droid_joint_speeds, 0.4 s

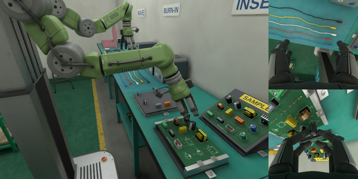R joints 6 -17 27 84 145 79 93, 509 -297 881, 43 -25 -87, 50 87 -1, 18, tips 19 -16 147, 18 18 147, -18 14 145, -18 -13 145. L joints 23 -19 63 70 117 151 -166, 430 348 1017, -1 0 -100, 18 -98 0, 126, tips 18 74 147, 18 -74 147, -18 -74 147, -18 74 147. Torso joints 847. Base. Camera 165 -694 1227, 25 86 -44, 96 -29 -3

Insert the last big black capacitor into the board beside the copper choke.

[0.00, 0.01, -0.01, -0.01, 0.01, -0.02, 0.01, 0.97, 0.000, -0.004, 0.002, 0.000, 0.007, 0.002, 0.000, 0.007, 0.003, 0.000, -0.007, 0.002, 0.00, 0.00, 0.00, 0.00, 0.00, 0.00, 0.00, 0.00, 0.000, 0.000, 0.000, 0.000, 0.000, 0.000, 0.000, 0.000, 0.000, 0.000, 0.000, 0.000, 0.000, 0.000, 0.000, 0.000]
